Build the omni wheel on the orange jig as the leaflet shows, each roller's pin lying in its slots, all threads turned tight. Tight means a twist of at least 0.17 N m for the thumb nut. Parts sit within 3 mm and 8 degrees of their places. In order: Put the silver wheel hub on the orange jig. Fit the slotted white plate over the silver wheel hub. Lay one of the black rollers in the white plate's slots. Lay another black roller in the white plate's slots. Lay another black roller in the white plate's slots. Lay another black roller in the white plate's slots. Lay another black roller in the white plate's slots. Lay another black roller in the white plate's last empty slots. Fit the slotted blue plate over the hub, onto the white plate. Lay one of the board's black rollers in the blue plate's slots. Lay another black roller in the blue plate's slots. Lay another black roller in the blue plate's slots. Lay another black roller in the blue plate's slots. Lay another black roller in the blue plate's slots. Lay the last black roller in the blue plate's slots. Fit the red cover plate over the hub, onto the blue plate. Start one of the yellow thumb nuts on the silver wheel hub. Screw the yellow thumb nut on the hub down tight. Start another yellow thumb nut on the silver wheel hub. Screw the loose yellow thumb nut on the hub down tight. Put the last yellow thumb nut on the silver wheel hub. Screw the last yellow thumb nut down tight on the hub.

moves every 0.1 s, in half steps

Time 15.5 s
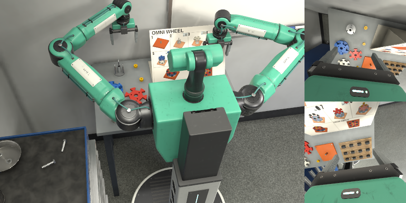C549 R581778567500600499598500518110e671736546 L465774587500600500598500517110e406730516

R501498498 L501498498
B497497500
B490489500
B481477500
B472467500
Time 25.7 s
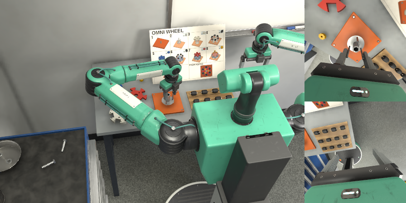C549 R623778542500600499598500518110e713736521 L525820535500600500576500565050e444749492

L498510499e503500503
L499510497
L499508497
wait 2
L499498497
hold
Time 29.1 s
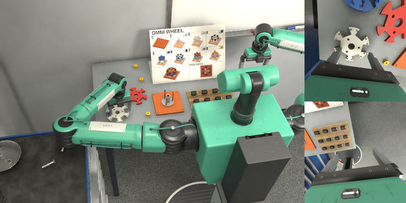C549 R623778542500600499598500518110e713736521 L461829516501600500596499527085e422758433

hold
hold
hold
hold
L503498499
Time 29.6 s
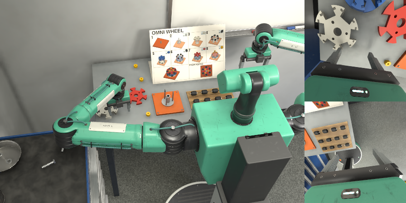C549 R623778542500600499598500518110e713736521 L460830516501600500596499528085e422758433

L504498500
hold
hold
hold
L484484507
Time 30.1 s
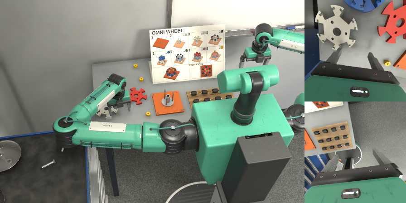C549 R623778542500600499598500518110e713736521 L461829516501600500596499528085e422758433

L464470516
L438476527
L422492534
L430510530
Re497500501 L451522520e502496518
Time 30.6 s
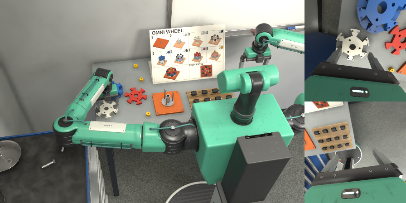C549 R623778542500600499598500518110e713736521 L444828524501600500596499528085e422757434

L477518508501500503500
hold
L501498498
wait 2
L503498499
L503502499
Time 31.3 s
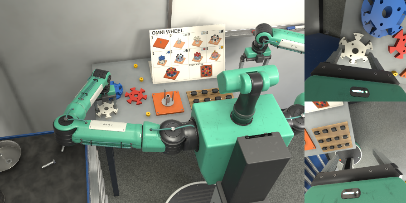C549 R623778542500600499598500518110e713736521 L442829524500600500596500528085e422757435

L501508498
L501516498
L501520498
L501522498
L501520498
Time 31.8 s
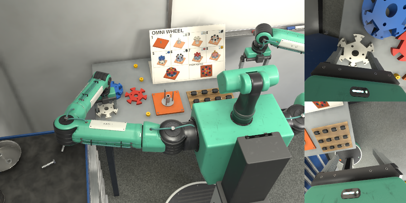C549 R623778542500600499598500518110e713736521 L442834524500600500596500528085e422758436

L503512497
L503504499
hold
hold
hold
L501496498500500500474
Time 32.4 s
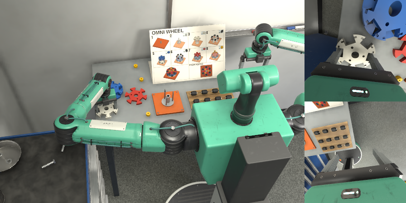C549 R623778542500600499598500518110e713736521 L442836524500600500596500528085e422758436

hold
hold
hold
L503484499
L505460498500502500500
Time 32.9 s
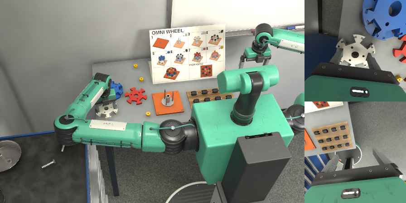C549 R623778542500600499598500518110e713736521 L442835524500600500596500528072e422758436

L521434502
L543418504500502500500
L567420509500504500500
L585434512500504500500
L597452515500504500500e508476555
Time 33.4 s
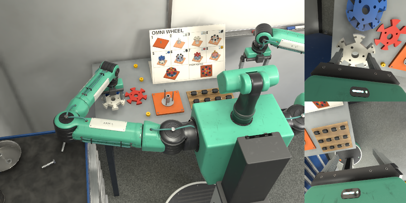C549 R623778542500600499598500518110e713736521 L455817526500600501597500525072e422755439

L604464515
L606472516500504500500
L608480515
L608484515498504499500
L610486515500504500500
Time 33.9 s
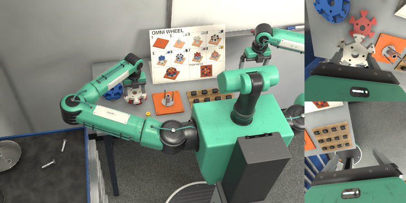C549 R623778542500600499598500518110e713736521 L482811531499600500598501522072e426750458

L610488515501504498500e535480587
L609490517501504498500e540478589
L607492516e545482589
L608496515500504500500e554488592
L598502513e550494580
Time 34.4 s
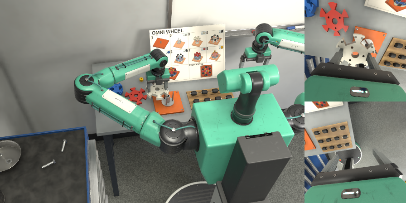C549 R623778542500600499598500518110e713736521 L511809536499600500598501519072e437745481

L580510510501502498500e547500566
L551514507501502498500
L521506502
hold
hold
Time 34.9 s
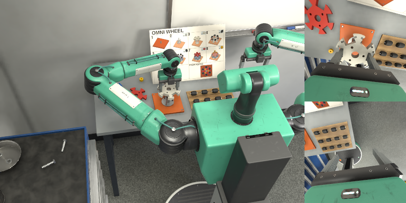C549 R623778542500600499598500518110e713736521 L523811538500600500598500517072e444745491

L499498497
hold
hold
L499500497
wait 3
L498500499
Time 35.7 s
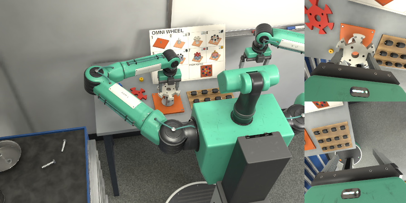C549 R623778542500600499598500518110e713736521 L523811538500600500598500517072e444745491

L498502499
L498506499
L501508498
L501510498
L501508498
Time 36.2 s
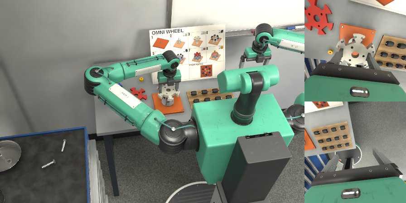C549 R623778542500600499598500518110e713736521 L523813538500600500598500517072e444747491

hold
hold
hold
L499518497
L499536497
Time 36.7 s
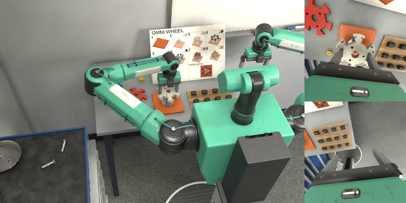C549 R623778542500600499598500518110e713736521 L522817538500600500598500517072e444748491

L499546497
L501544498
L501544498
L501542498e507514509
L501532498e504512506
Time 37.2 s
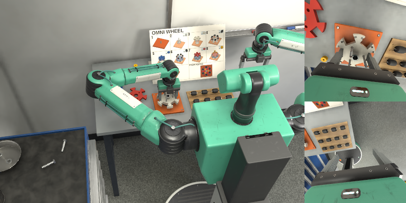C549 R623778542500600499598500518110e713736521 L523829538500600500598500517072e444753492

L499518497e503512503
L499510497e503506503
L501506498e503502503
hold
hold
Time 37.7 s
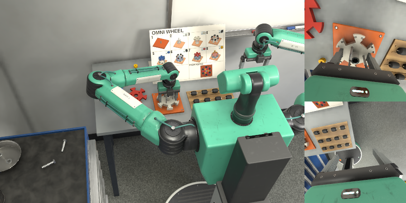C549 R623778542500600499598500518110e713736521 L523832538500600500598500517073e445755493

L498500499
hold
L501498498
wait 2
L499498497
R499498497500500500460 L499498497500500500512
R483502495500500500460
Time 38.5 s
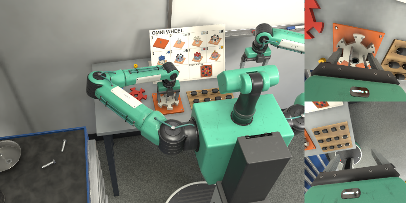C549 R623778542500600499598500518091e713736521 L523831538500600500598500517084e445755493

R459510495500500500460
R436528494500500500460 L498482499
R421546493500500500466 L498462499
R416556490502500501500e428502553 L499432497
R417560491 L501406498
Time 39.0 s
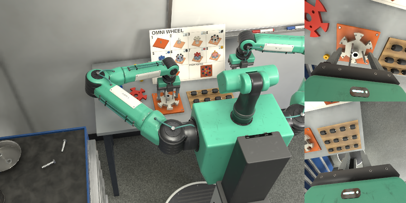C549 R604788540500600499598500518035e699736532 L522821538500600500598500517084e444751492

R417560491 L493394497
R419562492 L479396498e490452477
R419564492502502501500 L451414500
R419566492 L421436503
R417566491 L400458504
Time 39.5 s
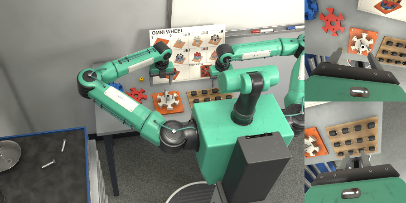C549 R583806538501600500599500517035e677742544 L510799539500600500598500517084e439742482

R419564492e417530530 L393472503
R423566493e420528524 L393480503
R428568493 L393484505
R440564494 L395488506e474508445
R457556496 L393490505e480506451
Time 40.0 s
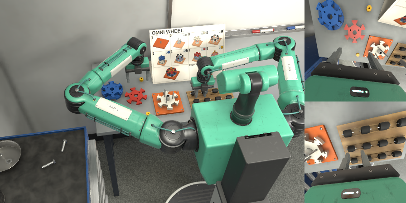C549 R564823536501600499599499517035e656750550 L481795540501600500598499517084e429744465

R477534498 L393492505e482510454
R494512498 L393496503e486510460
R503500499 L393502503
L395508504
L412518504
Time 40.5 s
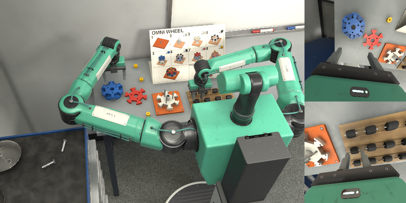C549 R562827536500600500599500517035e652753550 L452796541501600500598499517084e425747453

L437530503
L465524501
L489508500
hold
hold
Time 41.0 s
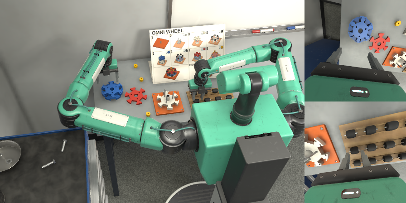C549 R562827537500600500599500517035e653753550 L445800542500600500598500517084e424750451

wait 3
R503496497 L505496498
hold
R503498497
hold
hold
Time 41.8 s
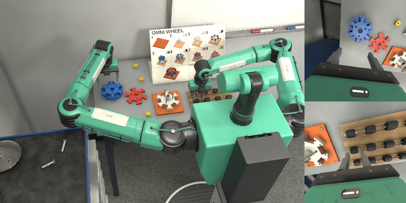C549 R562826536500600500599500517035e653753550 L446800542500600500598500517084e424749451

R500502500500508500500
R497506501500514500500
R497512501
R500518500
R503518499
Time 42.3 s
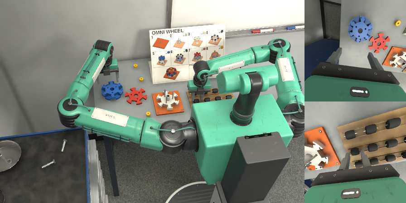C549 R561829537500600500599500511035e652755550 L446800542500600500598500517084e424749451

R503514499
R503508499
hold
hold
hold
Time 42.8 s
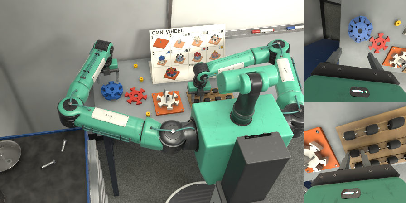C549 R561832537500600500599500511035e652756551 L446800542500600500598500517084e424749451

R503498499499500502478
hold
hold
hold
R501486498500504500500
R501464498500512500500
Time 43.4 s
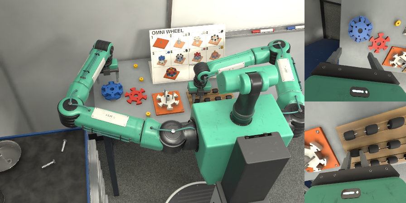C549 R561831537500600499599500510027e652756550 L446800542500600500598500517084e424749451

R488438497500526500500
R467418496500542500500
R442418494500554500500
R420432495500558500500
R408448494500558500500
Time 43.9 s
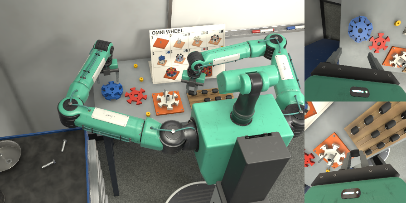C549 R550813536500600499596500471027e642746550 L446800542500600500598500517084e424749451

R402456492502558501500e404472488
R402464494502558501500e400474482
R398470492501558503500
R398482492501556503500
R397496494501556503500
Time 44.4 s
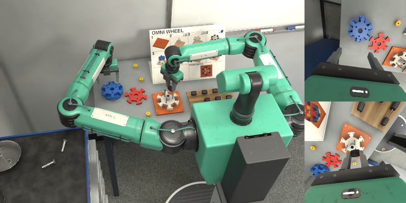C549 R523804534500600499568499426027e615741545 L446800542500600500598500517084e424749451

R413526496501558503500
R447564498501558503500
R482584502501554503500
R504584501501546503500
R508560501502534501500
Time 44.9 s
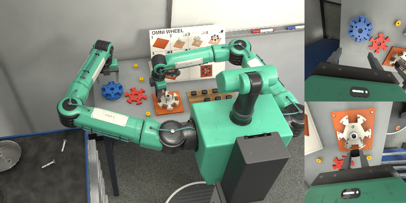C549 R510820534500600500524500403027e603749541 L446800542500600500598500517084e424749451

R507528498
hold
hold
R503498499
R502500501
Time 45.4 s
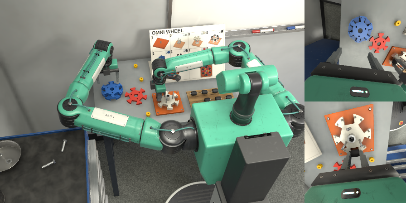C549 R510824534500600500518500402027e602750541 L446800542500600500598500517084e424749451

R500506500497500501500
R499512497
R501516498
R501516498
R503514499
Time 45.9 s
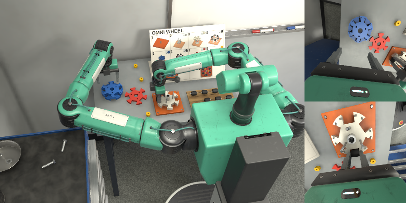C549 R510828534500600499518499402027e602753541 L446800542500600500598500517084e424749451

R503510499
hold
hold
hold
hold
R501496496500500500510
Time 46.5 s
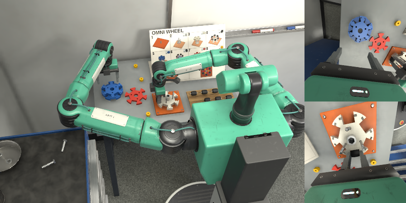C549 R510829534500600499518499402027e602754541 L446800542500600500598500517084e424749451

R501496496500500500508
R503498499
hold
R503486499
R501460498
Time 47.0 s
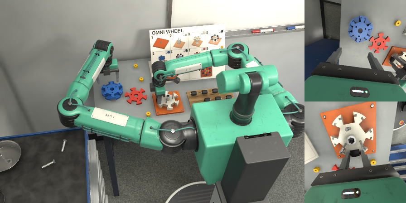C549 R510828534500600499518499402035e602753541 L446800542500600500598500517084e424749451

R503430499500496500500
R505408498500488500500
R524408505500470500500
R552432516500450500500
R577466524500436500500
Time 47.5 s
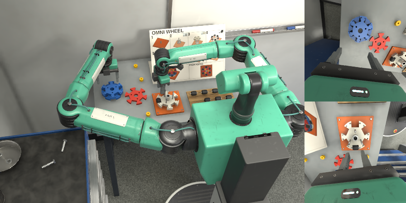C549 R515808536500600499538499408035e608743543 L446800542500600500598500517084e424749451

R588496528500430500500
R592514530500428500500
R590526527501430498500
R589532526501430498500
R589534526499430497500
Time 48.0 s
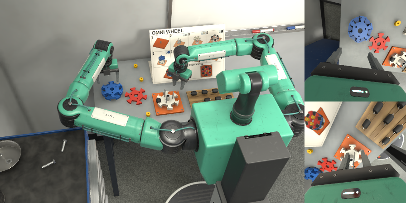C549 R538812544500600500586500449035e631746549 L446800542500600500598500517084e424749451

R586538527498430499500e576520508
R582544526500430500500e573524505
R573550522501432498500e561530503
R556554516501440498500e547534501
R535544509500456500500e522524500
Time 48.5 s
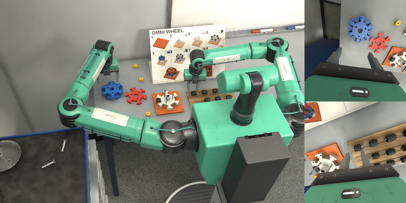C549 R557825551500600499600500508035e649753551 L446800542500600500598500517084e424749451

R514522501e508514501 Le502496505
hold
R501496498500500500500
R503498499
hold
